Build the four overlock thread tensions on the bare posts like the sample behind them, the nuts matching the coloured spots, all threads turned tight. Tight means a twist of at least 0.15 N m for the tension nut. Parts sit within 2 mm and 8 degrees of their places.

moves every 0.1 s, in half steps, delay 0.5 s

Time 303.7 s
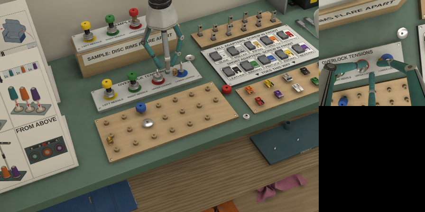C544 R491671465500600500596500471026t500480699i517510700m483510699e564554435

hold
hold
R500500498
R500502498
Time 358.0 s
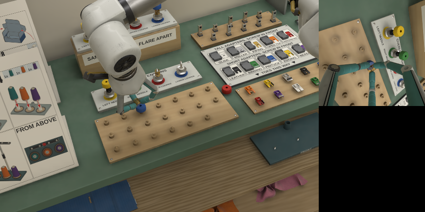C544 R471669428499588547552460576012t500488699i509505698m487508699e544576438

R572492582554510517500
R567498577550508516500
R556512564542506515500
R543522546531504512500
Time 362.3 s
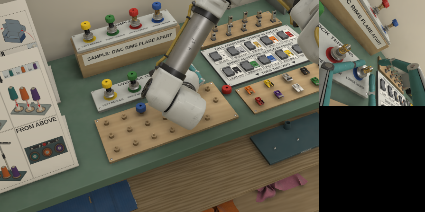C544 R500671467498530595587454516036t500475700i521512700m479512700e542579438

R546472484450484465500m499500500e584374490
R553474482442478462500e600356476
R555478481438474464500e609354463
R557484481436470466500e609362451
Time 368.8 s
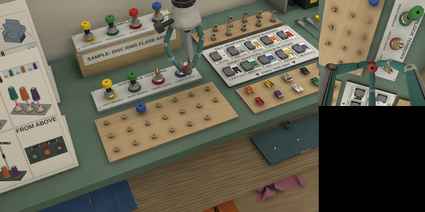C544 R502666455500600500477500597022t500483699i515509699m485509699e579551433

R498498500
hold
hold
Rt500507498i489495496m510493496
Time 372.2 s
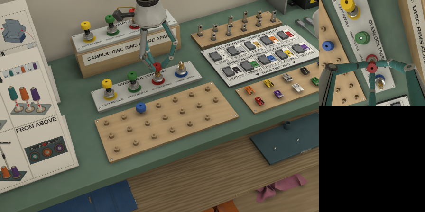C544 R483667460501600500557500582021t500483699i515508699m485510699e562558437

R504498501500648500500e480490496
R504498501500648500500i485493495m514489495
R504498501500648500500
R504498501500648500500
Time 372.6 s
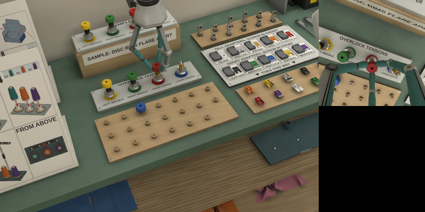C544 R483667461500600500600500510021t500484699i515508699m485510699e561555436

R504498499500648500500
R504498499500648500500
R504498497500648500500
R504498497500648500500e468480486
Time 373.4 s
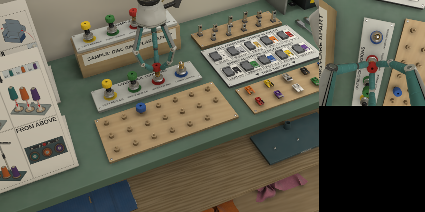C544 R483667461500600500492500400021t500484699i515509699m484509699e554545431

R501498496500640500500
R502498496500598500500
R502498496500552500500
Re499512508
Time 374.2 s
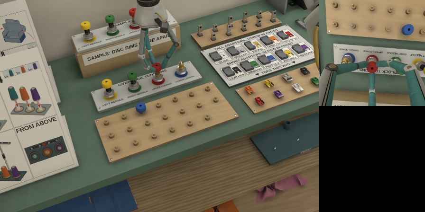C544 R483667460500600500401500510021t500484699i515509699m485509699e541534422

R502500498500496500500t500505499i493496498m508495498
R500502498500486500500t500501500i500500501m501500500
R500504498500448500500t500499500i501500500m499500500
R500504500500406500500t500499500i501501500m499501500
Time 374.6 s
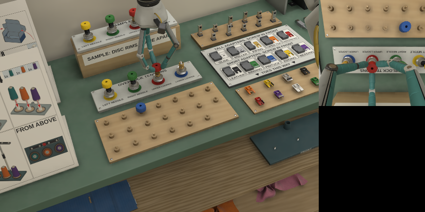C544 R483667460500600500401500515021t500484699i515509699m485509699e541534423

R500502500500374500500t500498499i502501499m499501499
R502498500500362500500t500498500i503501500m499502500
R502498500500360500500t500498500i502501500m498501500
R502496498500360500500
R502498498500358500500t500498500
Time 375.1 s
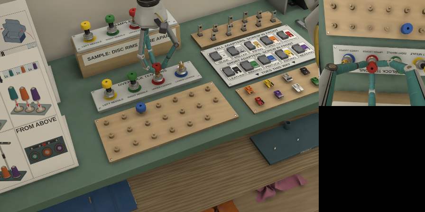C544 R483667460500600500400500505024t500482700i516510700m483510700e542535423

R502496498500358500500i501500500
R502498498500358500500
R502496498500360500500e526544521
R502498498500360500500
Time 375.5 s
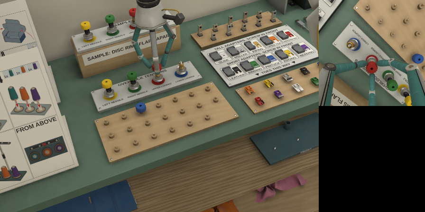C544 R483668461500600500425500434029t500480699i518511699m481511699e548540428

R502496498500358500500
R502496498500358500500
R502496498500358500500
R502498498500360500500
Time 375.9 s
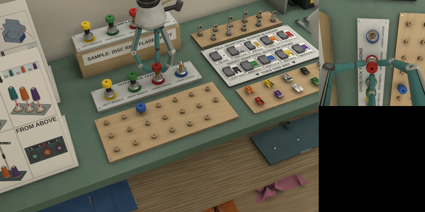C544 R483668461500600500499500400032t500478699i519511699m481511699e553546431

R504498499500360500500
R502496498500358500500
R502496496500358502500
R502498496500358500500e511536511
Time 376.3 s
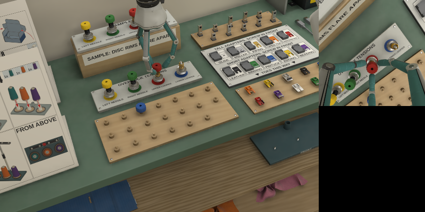C544 R483668461500600500574500432032t500478699i519511699m481511699e557551434

R502498496500358500500
R502498498500358500500
R502496500500358500500
R502496498500358500500
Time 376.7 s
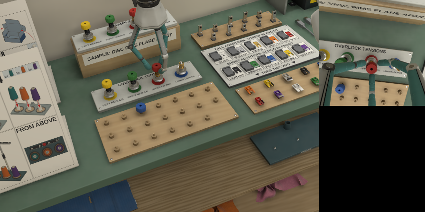C544 R483668461500600500600500509032t500478699i519511699m481511699e560555436

R502496498500358500500
R502498496500360500500
R502498498500366500500
R500498498500406500500
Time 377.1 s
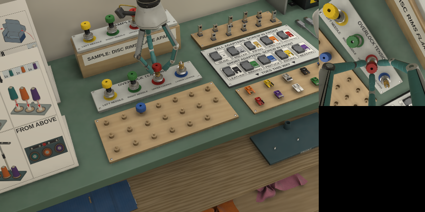C544 R483668461500600500560500580032t500478699i519511699m481511699e562559437

R500496498500450500500
hold
hold
hold
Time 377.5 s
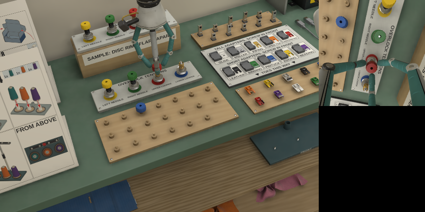C544 R483668461500600500481500598032t500478699i519511699m481511699e564561438

hold
R502498498500504500500t500505500i496498500m504497500
R502496498500514500500
R502496496500552500500t500505500i496498500m504497500e494508501
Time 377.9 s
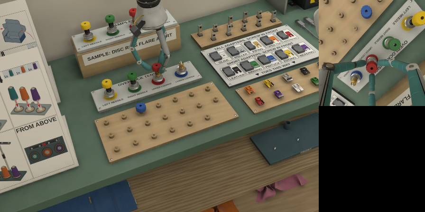C544 R483668461500600500443500582032t500478699i519511699m481511699e564562438

R502496498500594500500t500499500i500501500m504498500
R502498498500626502500i500501500m505497500
R502498498500638500500t500505498i494497498m505497498
R502498496500642500500t500512497i489493496m508493496
R501498496500642500500t500514496i487492495m509491495e486494498
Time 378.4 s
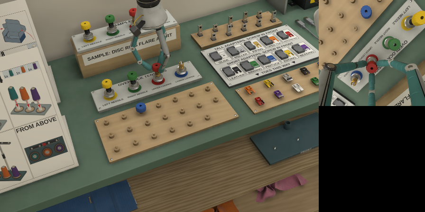C544 R483668461500600500445500583026t500481700i517510700m484509700e564562438

R500496498502642500500t500510498i491493497m507491497
R500496498502642500500t500509497
R500496498502642500500
R500498498500642502500t500510497i493492497m508492496
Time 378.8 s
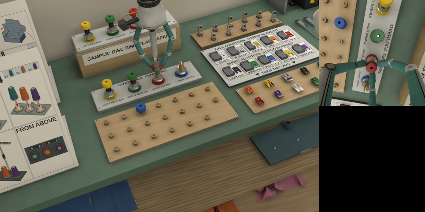C544 R483668461500600500505500600024t500480700i516510699m487510700e563560437

R500496498500642502500m509491496
R500496500500642500500t500511497i491490496m510490495e484492496
R500496500500642500500t500512497i489489496m512488495
R500498500500642500500t500513496i489489495m512488494
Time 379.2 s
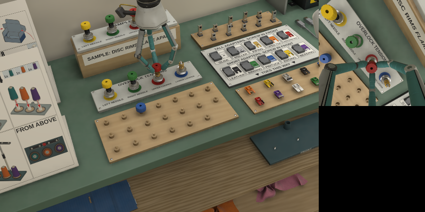C544 R483668461500600500577500564022t500481699i514510699m486509700e562557436

R502496500502642500500i489488495
R502496500502642500500
R502496500502642500500
R502498500500642500500
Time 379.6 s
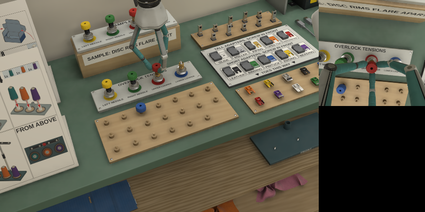C544 R483668460500600500599500485022t500482699i514510699m486509699e559554435

R502498500500642500500e475488491
R504498501500642500500
R504496501500642500500
R504496501500642500500m510488495
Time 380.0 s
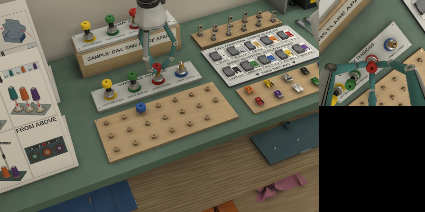C544 R483668460500600500555500417022t500482699i514510699m486509699e557550433

R504498499500642500500
R504498499500642500500
R504498499500642500500
R504498499500634500500
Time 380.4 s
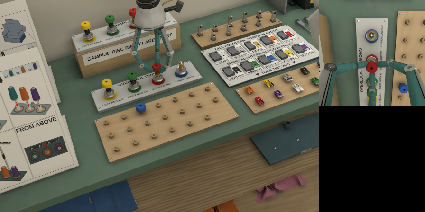C544 R483668460500600500475500403021t500482699i515510699m487509699e552545431

R504496497500594500500e473494491
R504498497500550500500
Rt500512497i492489496m509489496
Rt500513496i490488495m510488495
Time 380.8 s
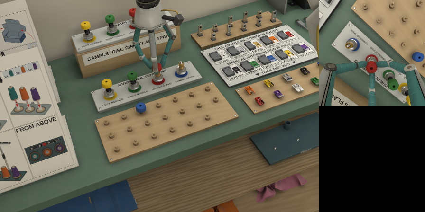C544 R483668461500600500411500454022t500482699i514510699m486508699e547539427

hold
hold
R504496497500494500500t500507498i495494498m505494498
R504496497500484500500t500500501i500500501m501500500
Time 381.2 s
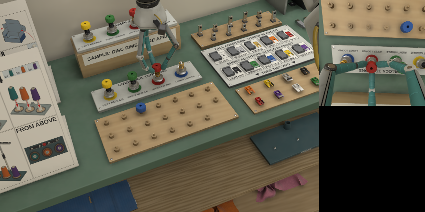C544 R483668461500600500401500513022t500482699i514509699m486508699e542536424

R504496497500446500500t500499500i501500500m499501500
R504498497500404500500t500498500i502500500m499501500
R504498499500374500500t500498499i502500499m499501499
R502498498500362502500t500498500i502501500m499501500
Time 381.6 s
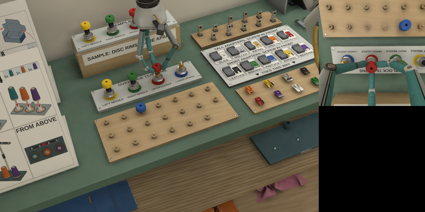C544 R483668461500600500401500516022t500481699i514509699m486508699e541536424

R502496498500358500500
R502496498500358500500m498501500
R502496498500358500500i501500500
R502498498500358500500i502500500
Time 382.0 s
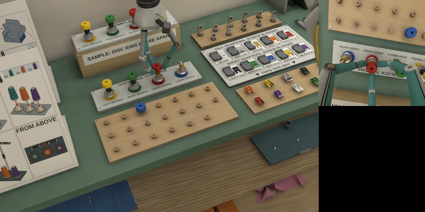C544 R483668461500600500401500489026t500480700i516510699m484509700e544537425

R502498498500358500500e525546523
R502496498502358500500m499500500
R502496498500358500500t500499500
R502496498500358500500
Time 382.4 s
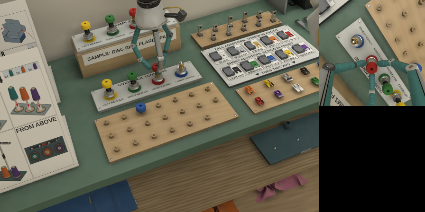C544 R483668461500600500441500420030t500478700i518511699m482511699e550542429

R502498498500358500500
R502498498500358500500
R502496498500358500500
R502496498500358500500
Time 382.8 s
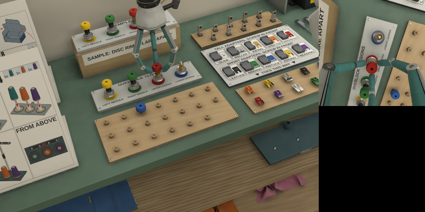C544 R483669461500600500520500402031t500478700i519511699m481511699e555548433

R500496498500358500500
R502498498500358500500e511536511
R502498496500358500500
R502498498500358502500
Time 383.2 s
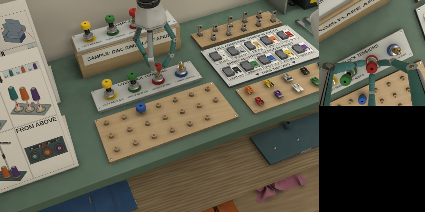C544 R483669461500600500586500450032t500477700i519511699m480511699e558552435

R502496498500358500500
R502496498500358500500
R502496498500358500500
R502498496500358500500
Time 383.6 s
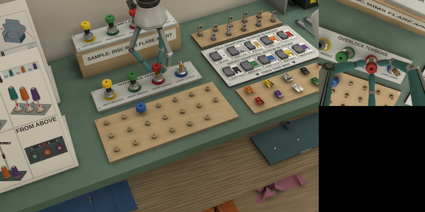C544 R483668461501600500595499531032t500477700i519511699m480511699e561556436

R502498496500358500500
R501498496500366500500e501528506
R500496498500404500500
hold
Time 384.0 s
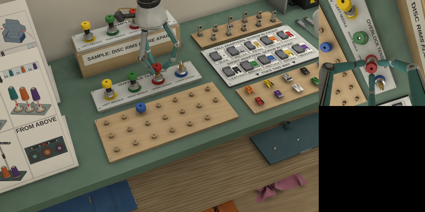C544 R483668461500600500541500591032t500477700i519511699m480511699e563559437

hold
R502498498500496500500
hold
hold
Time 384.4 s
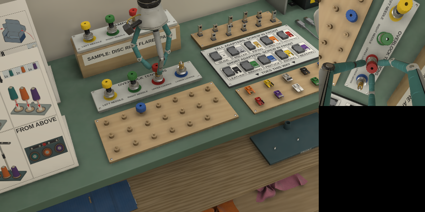C544 R483668461500600500460500592032t500477700i519511699m480511699e564562438

hold
R502496498500504500500t500505500i496498500m504498500
R500494498500514500500
R500494498500554500500t500505500i496498500
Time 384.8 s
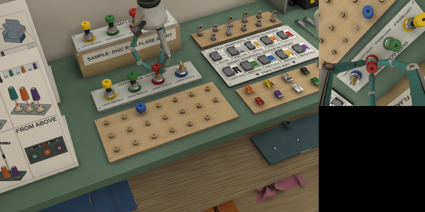C544 R483668461500600500441500580032t500477700i519511699m480511699e565563438

R502496496500596500500t500501500i496497500m504498500
R502496498500626500500i500499500
R502498498500638500500t500503499i497499499m501499499
R502498498500640500500t500508498i491497497m506495498e488494498
R500498498502642500500t500510497i487495496m509493497
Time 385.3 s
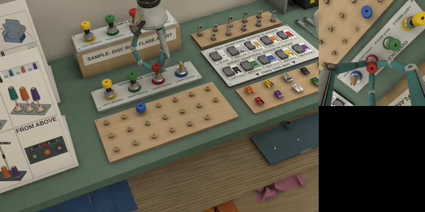C544 R483668461500600500445500583025t500481700i517510699m484509699e565563438

R502496498502642500500i488495496m509493497
R502496498500642500500i490495496
R502496498500642500500m510494496
R502498498500644500500e486492496
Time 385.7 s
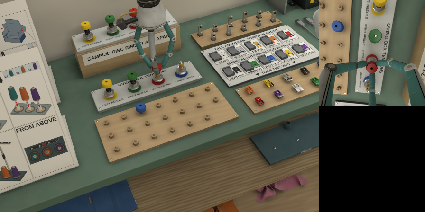C544 R483668461500600500513500599024t500481700i517508700m485510699e563561437

R502496498502644500500
R502496498502642500500
R502496498500642500500
R502498498500642500500
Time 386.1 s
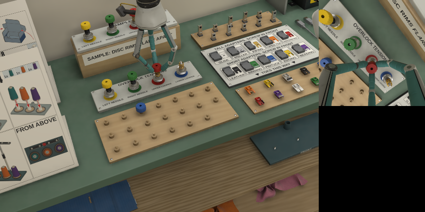C544 R483668461500600500582500557022t500482699i515509699m485509699e562558437

R502496498500642500500
R502496498502642500500e481488494
R502496498502642500500
R502498498500642500500
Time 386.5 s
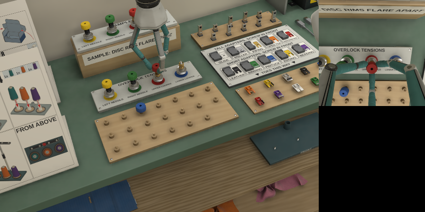C544 R483668461500600500597500476022t500482699i515509699m485509699e560554435

R502498498500644502500
R502496498500644500500
R502496498500642500500
R502498498500642500500
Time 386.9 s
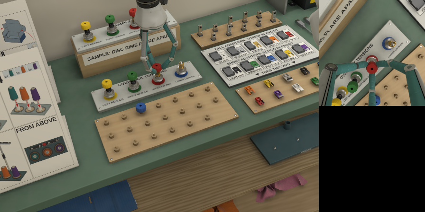C544 R483668461500600500547500412022t500483699i515509699m485510699e557550434

R502498496500642500500
R502498496500642500500
R500498498500642500500e462484483
R500498498500634500500
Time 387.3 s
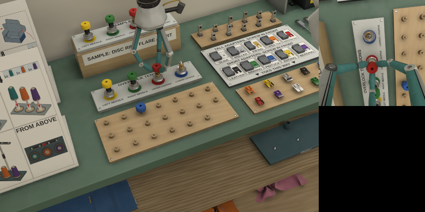C544 R483668461500600500465500406022t500483699i515509699m485510699e553545431

R502496498502596500500
hold
hold
R502498498500504502500
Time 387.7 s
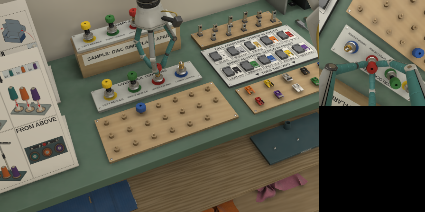C544 R483669461500600500407500463022t500483699i515509699m485510699e547540427

hold
hold
R502496498500496500500t500504499i495497499m505496499
R502496498500484500500t500501500i500500501m501500500
